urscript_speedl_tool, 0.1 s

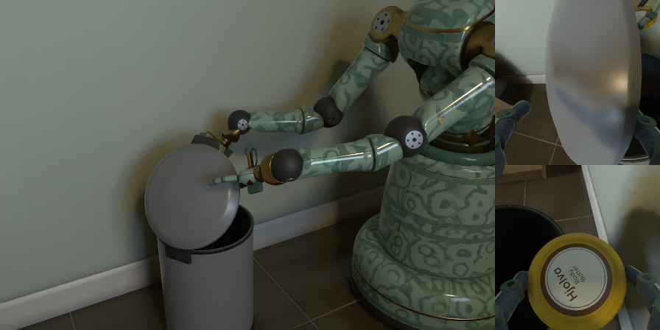R -134 589 1163, -65 71 -27, -39 0 92, 66, tips 0 -40 97, 0 37 97. L -52 511 942, -75 49 44, 65 45 61, 68, tips 0 40 96, 0 -39 97. Camera 1013, 0 44 90, 100 1 0

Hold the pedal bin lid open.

speedl(in_tool([-0.084, -0.189, 0.075, 0.13, 0.03, -0.14]), a=5) # right
rq_move(96) # right
set_thumb([0.000, 0.000, 0.000]) # right
set_index([0.000, 0.000, 0.000]) # right
speedl(in_tool([0.000, 0.000, 0.000, 0.00, 0.00, 0.00]), a=5) # left
rq_move(47) # left
set_thumb([0.000, 0.000, 0.000]) # left
set_index([0.000, 0.000, 0.000]) # left
